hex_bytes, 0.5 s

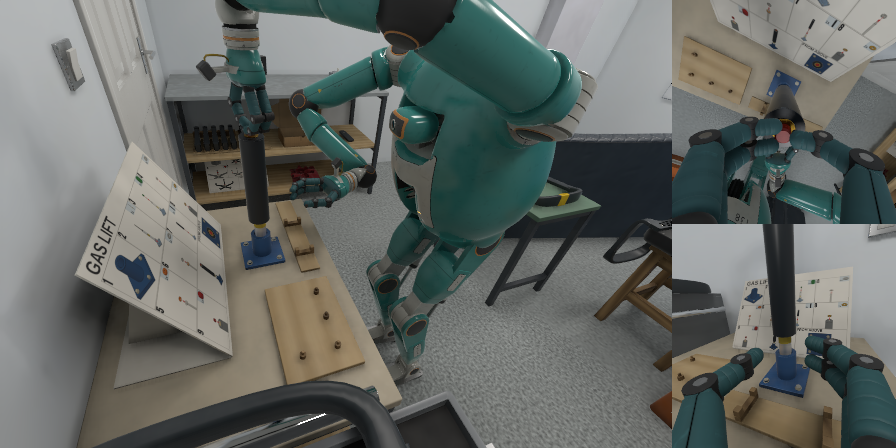R -58 431 683, -76 -2 -65, -65 1 76, 45, tips 0 -31 145, 12 31 147, -12 31 147. L -155 230 602, 0 100 0, -67 0 74, 8, tips 0 14 129, 12 -10 131, -12 -12 132. Base. Camera 559, 4 60 80, 100 -7 0

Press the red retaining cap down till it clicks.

800800800800800800A3E8008008008008008008008008007FA7F8799800800800DE080085881980079381D80078082D800800800
